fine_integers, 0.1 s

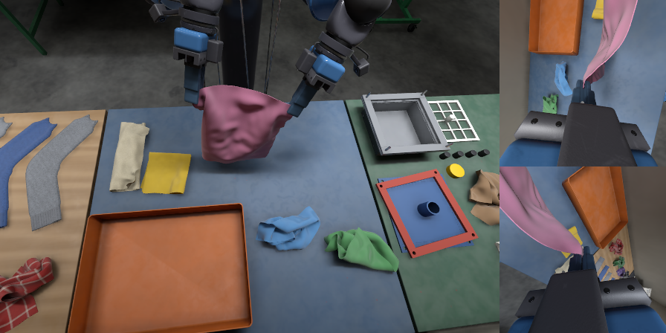R 416 -90 316, 53 -17 -83, 80 -22 55, 5. L 423 133 294, 40 -37 -84, -91 -3 -42, 2. Base. Camera 738 10 704, -39 5 -92, 0 100 6
41625,-8965,31615,20911,15854,4601,549,42266,13309,29392,-20486,21609,-8849,190,0,0,0

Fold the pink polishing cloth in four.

40976,-8993,30686,19671,16953,3849,28,41413,13816,29780,-20220,21565,-8363,35,-2,-3,-1
